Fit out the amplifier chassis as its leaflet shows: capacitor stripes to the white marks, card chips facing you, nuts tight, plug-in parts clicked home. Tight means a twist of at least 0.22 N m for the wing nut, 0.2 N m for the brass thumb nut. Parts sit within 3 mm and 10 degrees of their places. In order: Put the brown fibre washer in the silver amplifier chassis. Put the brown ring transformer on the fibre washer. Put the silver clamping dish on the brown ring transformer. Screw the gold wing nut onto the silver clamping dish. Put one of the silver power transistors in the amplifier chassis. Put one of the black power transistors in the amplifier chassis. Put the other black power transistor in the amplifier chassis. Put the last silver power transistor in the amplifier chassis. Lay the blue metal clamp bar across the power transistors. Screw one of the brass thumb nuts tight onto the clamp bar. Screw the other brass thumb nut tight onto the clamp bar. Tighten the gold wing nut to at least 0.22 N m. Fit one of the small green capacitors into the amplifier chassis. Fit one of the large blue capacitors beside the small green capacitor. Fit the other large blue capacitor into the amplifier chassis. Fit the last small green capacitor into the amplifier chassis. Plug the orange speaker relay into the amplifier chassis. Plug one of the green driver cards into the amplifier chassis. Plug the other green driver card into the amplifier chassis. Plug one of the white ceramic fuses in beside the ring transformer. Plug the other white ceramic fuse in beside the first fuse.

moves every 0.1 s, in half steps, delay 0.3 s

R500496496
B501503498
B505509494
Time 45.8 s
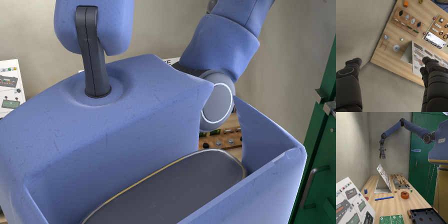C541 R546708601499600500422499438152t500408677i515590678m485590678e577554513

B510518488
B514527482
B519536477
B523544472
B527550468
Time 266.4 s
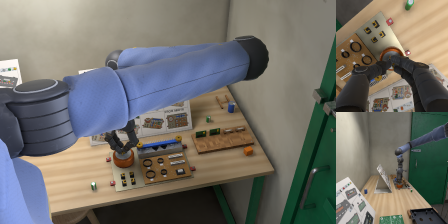C541 R455777520500600500410500544000t500489675i515505675m485515678e549654483

R501498497500512500500
hold
hold
R501498497499504498500t500510496i500496498m500487496
Rt500499500i500499500m500499500
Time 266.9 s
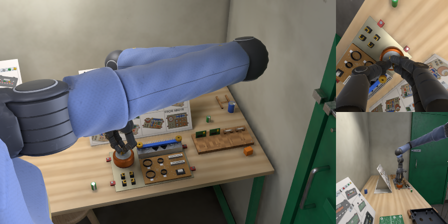C541 R455777520499600500420499560000t500489675i515504675m485516679e550655483

Rt500498500i500501500m500501500
R501498497500504500500t500498500i500503500m500502500
R498486496500502500500t500497500i500504500m500502500
R494474489t500491500i500513501m500506499
R478476469501502502500t500488500i500517501m500509498e502488499
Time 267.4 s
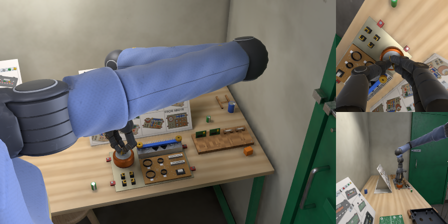C541 R455777520500600500421500561003t500487675i515506676m485519679e550655483

R463486445504508503500t500490501i500514502m500506499
R446494422505512504500m500502500
R438500408505512504500i500504501
R434506404503512505500m500499500
R436510405503514505500
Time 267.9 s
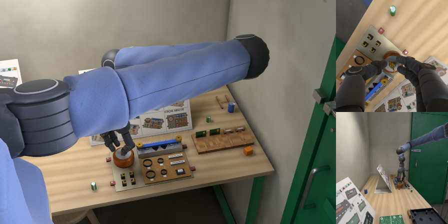C541 R450773512498600502424498565028t500474676i515523677m485527678e549654483

R443516417503512505500
R456524433505510504500
R474530457
R487528480
R494516494
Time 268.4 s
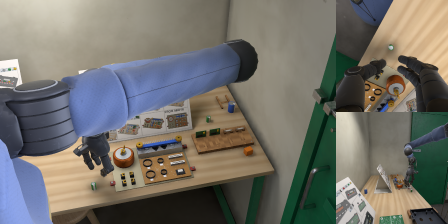C541 R434776490494600506432492573030t500473676i515525678m485526678e542664491

R499504498
hold
hold
R495502496m500499500
R495508496498500501500t500503499i500498499m500497499e502496495
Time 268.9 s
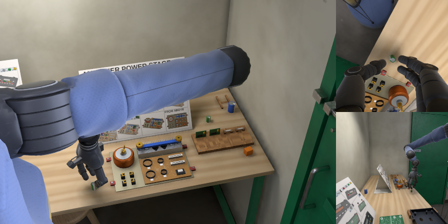C541 R432781486494600507433491574030t500473676i515525678m485526678e541667491

R495514496t500502500i500498500m500498500
R498518496t500503499i500498500m500497499
R500520496t500506498i500496499m500495498
R499518498t500499500i500500501m500500501
R497514499t500498501i500501501m500501501
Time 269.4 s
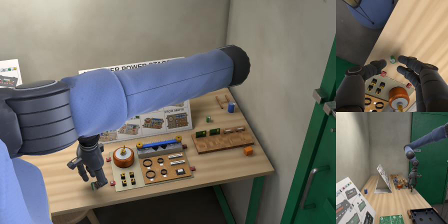C541 R431785486494600506433491574026t500476676i515524678m485524678e540667491

R497510499
R498504496m500501500
hold
hold
hold
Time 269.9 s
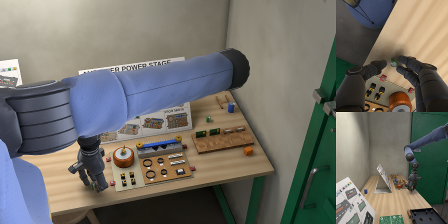C541 R431789486493600506433491574025t500475676i515523678m485523678e540669491

R497498499500502500500t500504500i500494500m500495500
hold
Rt500504500i500494500m500495500
Rt500504501i500494500m500495500
Rt500504501i500494500m500495500
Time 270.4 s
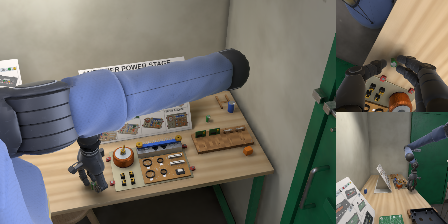C541 R431789486493600506434491574018t500479676i515519678m485520678e540669491

Rt500505500m500495500
Rt500502499i500498499m500498499
Rt500506497i500495498m500496498
Rt500509496i500493497m500494497
R499494498t500510496i500492497m500492497
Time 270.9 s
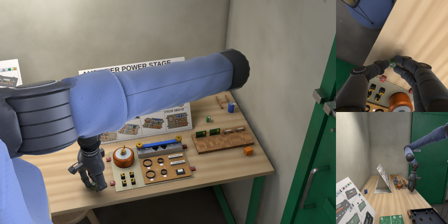C541 R431789486493600506434491574008t500483677i515513678m485515678e540669491

R504480498t500510496m500492497
R512466500i500493497m500491497
R541462507500502500500
R570466516499506498500
R597470522499508498500
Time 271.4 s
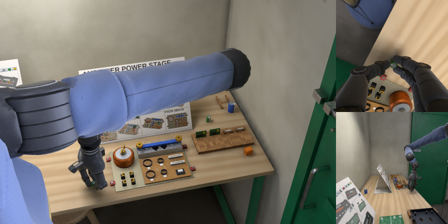C541 R433785486493600506434491574004t500486676i515511677m485513677e542667489

R611476528500510500500
R622480531500512500500
R627482533500512500500
R627486533500512500500
R627490533502512499500
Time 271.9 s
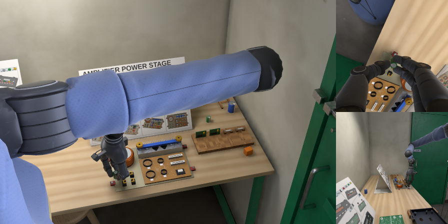C541 R458779493494600506439492579004t500486676i515511677m485513677e560651465

R618496531502510499500
R599502526502508499500
R566514516500506500500
R534524509
R511520503502502499500
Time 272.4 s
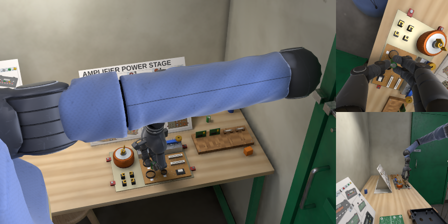C541 R489778502495600507447492584004t500486676i515511677m485513677e570637442

hold
Rt500508497i500494498m500492497
hold
hold
R498502496500496500500
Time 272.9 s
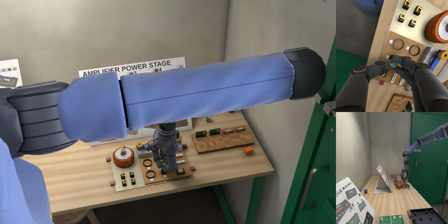C541 R494782503495600507448492585004t500486676i515511677m485513677e571637441

R496508497500492500500
R496510497
R496508497
R498508496
R499508498
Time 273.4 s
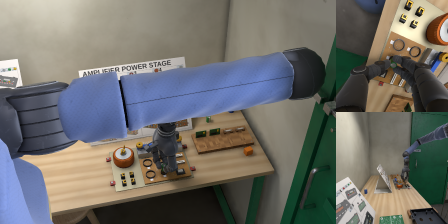C541 R493784503495600507445492583004t500485676i515511677m485513677e570637442

R499508498500498500500
R497506499
R497506499500500500500
hold
hold
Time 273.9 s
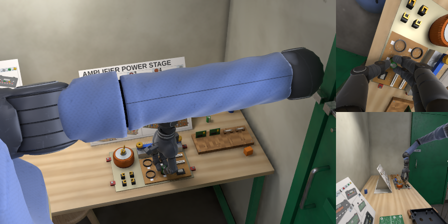C541 R493785503495600507445492583003t500486675i515510677m485513677e570638443

R498500496
R498494496
R498490496
R497486499
R497488499
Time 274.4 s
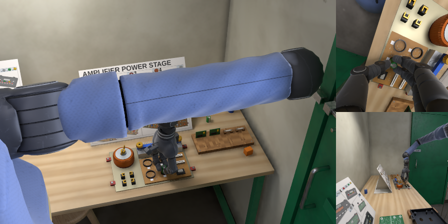C541 R493785503495600506445492583004t500486675i515510677m485513677e570638442

hold
hold
R499502498500502500500
R499506498
R499508498501502497500
R499506498
